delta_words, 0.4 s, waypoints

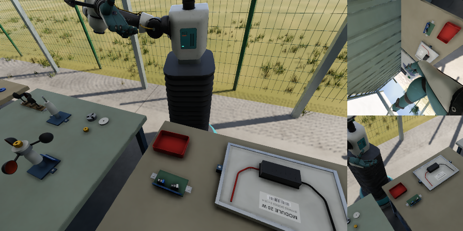R -158 84 567, 69 -47 -55, 14 83 -54, 96, tips 15 -12 123, 21 106 124, 4 106 125, -13 107 122, -28 104 102. Base. Camera 1442, -5 68 73, 100 7 0

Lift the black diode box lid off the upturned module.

R left 85 down 73 near 49 tipaway 32 cw 12 tipright 56t500500500
